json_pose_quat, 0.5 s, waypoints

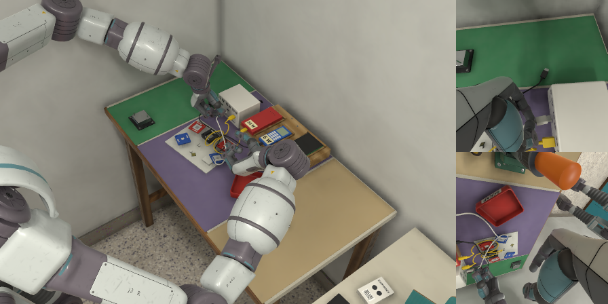R 678 -27 212, 21 97 -6, -65 10 -75, 12, tips 21 35 153, 23 81 155, 9 54 93. L 803 234 45, 41 -48 -78, 27 -75 60, 0, tips 24 -49 133, 27 -66 136, 9 -56 79. Base. Camera 87 -815 1234, 40 55 -74, 82 -58 1
{"right": {"position": [0.678, -0.027, 0.212], "rotation": [0.665, -0.649, 0.329, 0.171], "gripper": 0.012, "thumb": [0.021, 0.035, 0.153], "index": [0.023, 0.081, 0.155], "middle": [0.009, 0.054, 0.093]}, "left": {"position": [0.803, 0.234, 0.045], "rotation": [0.294, 0.921, 0.198, 0.160], "gripper": 0.000, "thumb": [0.024, -0.049, 0.133], "index": [0.027, -0.066, 0.136], "middle": [0.009, -0.056, 0.079]}, "base": [0.000, 0.000, 0.000]}

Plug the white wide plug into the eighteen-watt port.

{"right": {"index": [0.023, 0.082, 0.155]}, "left": {"position": [0.811, 0.234, 0.046], "rotation": [0.290, 0.924, 0.194, 0.159], "thumb": [0.026, -0.061, 0.127], "index": [0.031, -0.054, 0.128]}}
